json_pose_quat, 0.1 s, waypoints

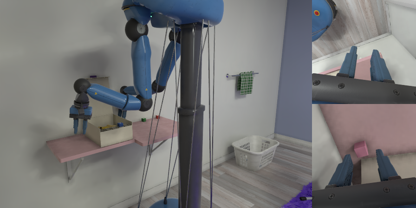R 559 -169 81, 5 18 -98, -96 29 1, 49. L 263 456 211, 19 0 -98, 75 64 15, 30. Base. Camera -609 1116 556, 53 -82 -21, -84 -54 -1
{"right": {"position": [0.559, -0.169, 0.081], "rotation": [0.074, -0.593, 0.800, 0.058], "gripper": 0.049}, "left": {"position": [0.263, 0.456, 0.211], "rotation": [0.088, 0.421, 0.902, 0.041], "gripper": 0.030}, "base": [0.000, 0.000, 0.000]}

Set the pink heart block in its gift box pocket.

{"right": {"position": [0.563, -0.165, 0.074], "rotation": [0.076, -0.622, 0.777, 0.060]}, "left": {"rotation": [0.083, 0.417, 0.904, 0.040]}, "base": [0.000, 0.000, 0.001]}
